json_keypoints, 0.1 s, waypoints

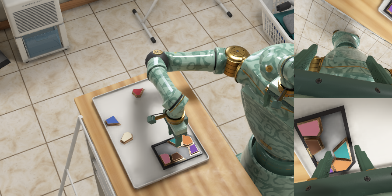R 520 -173 43, 1 1 -100, -31 -95 -1, 50. L 329 115 300, 0 0 -100, 0 -100 0, 110. Camera 1222 577 1530, -39 -50 -77, -76 65 -4
{"right": {"points": [519.4, -174.1, 163.2, 530.9, -140.0, 43.5, 509.3, -206.9, 43.0]}, "left": {"points": [329.4, 115.0, 419.9, 329.3, 49.9, 299.9, 329.2, 179.9, 299.9]}}

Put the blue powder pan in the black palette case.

{"right": {"points": [527.2, -189.1, 167.9, 537.3, -155.1, 48.0, 517.1, -222.5, 47.9]}, "left": {"points": [329.6, 114.6, 419.9, 330.1, 49.6, 299.9, 328.8, 179.6, 299.9]}}
